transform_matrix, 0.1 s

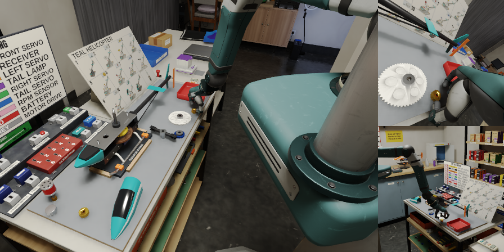R 620 157 34, 0 0 -100, 97 24 0, 26, tips 16 18 107, 16 75 108, 7 44 66. Base. Camera -188 359 604, 76 -17 -63, -18 -98 5
matrix: -0.244 0.970 -0.001 0.620 0.970 0.244 0.000 0.157 0.000 -0.001 -1.000 0.034; gripper: 0.026; thumb: 0.016 0.018 0.107; index: 0.016 0.075 0.108; middle: 0.007 0.044 0.066
base: 0.000 0.000 0.000

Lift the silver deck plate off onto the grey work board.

matrix: -0.261 0.965 -0.001 0.610 0.965 0.261 0.010 0.173 0.010 0.001 -1.000 0.077; gripper: 0.030; thumb: 0.016 0.016 0.107; index: 0.016 0.079 0.107; middle: 0.007 0.044 0.072
